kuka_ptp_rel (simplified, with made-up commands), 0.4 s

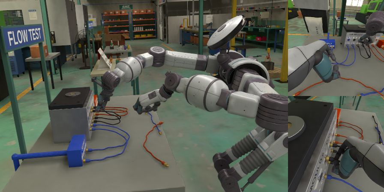R joints 136 9 -108 70 -102 87 -20, 934 49 111, 39 29 -87, 5 -96 -29, 0, tips 25 40 132, 29 61 134, 9 56 79. L joints 139 90 -97 135 -110 54 -95, 614 300 198, 18 -53 -83, -94 -33 1, 9, tips 24 -37 133, 26 -80 135, 8 -54 93. Torso joints 314. Base. Camera 516 1609 667, 8 -96 -28, -100 -6 -5

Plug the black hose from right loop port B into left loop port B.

R: PTP_REL {A1 0.33, A2 0.86, A3 0.02, A4 2.09, A5 -0.09, A6 0.28, A7 1.16}
L: PTP_REL {A1 0.07, A2 0.11, A3 0.07, A4 0.20, A5 -0.02, A6 0.10, A7 0.07}
L: GRIP(9.4)
SET_base({forward 0.4, left 0.1, turn_left 0.03})
